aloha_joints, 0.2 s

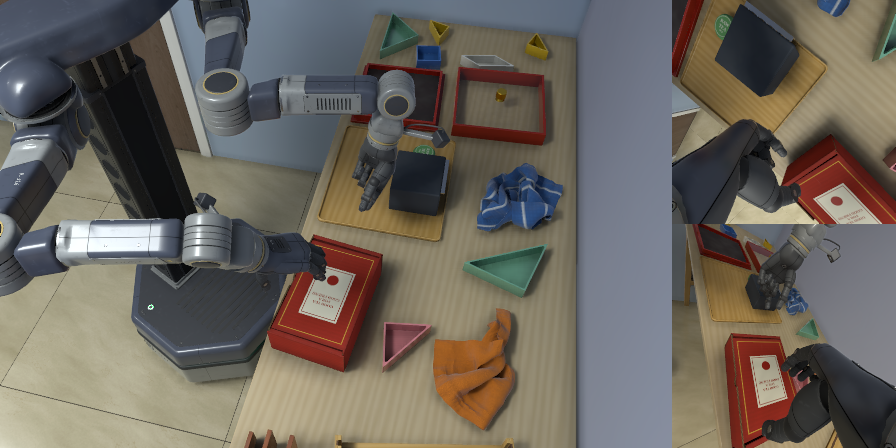R joints 44 96 -89 81 117 -61 -36, 538 -126 988, 0 0 -100, 38 93 0, 71, tips 15 4 124, 21 89 125, 4 89 125, -13 89 122, -27 92 108. L joints -40 92 90 75 -83 -103 68, 537 107 949, 7 -76 -64, 23 -61 76, 25, tips 15 -19 125, 15 -75 125, 6 -43 74, -10 -41 66, -22 -39 59. Torso joints 535. Base. Camera 954 -479 1863, -38 45 -81, 78 62 -3
[-0.693, 1.608, 1.562, 1.314, -1.447, -1.794, 1.191, 0.26, 0.015, -0.019, 0.125, 0.015, -0.075, 0.125, 0.006, -0.043, 0.074, -0.010, -0.041, 0.066, -0.022, -0.039, 0.059, 0.774, 1.684, -1.556, 1.419, 2.043, -1.057, -0.628, 0.73, 0.015, 0.004, 0.124, 0.021, 0.089, 0.125, 0.004, 0.089, 0.125, -0.013, 0.089, 0.122, -0.027, 0.092, 0.108, 0.535, 0.000, 0.000, 0.000]

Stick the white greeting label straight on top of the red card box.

done
